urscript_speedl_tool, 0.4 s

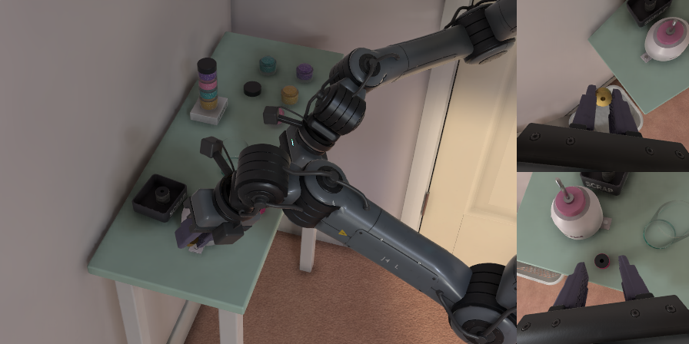R 26 1033 984, -55 83 -6, -11 0 99, 46. L -95 922 770, -51 84 19, 82 41 39, 22. Base. Camera 1094, 0 71 70, 100 -1 0

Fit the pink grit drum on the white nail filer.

speedl(in_tool([-0.010, 0.001, 0.010, 0.00, 0.00, 0.00]), a=5) # right
rq_move(130) # right
speedl(in_tool([0.000, 0.000, 0.000, 0.00, 0.00, 0.00]), a=5) # left
rq_move(255) # left
set_base([0.000, 0.000, 0.000])
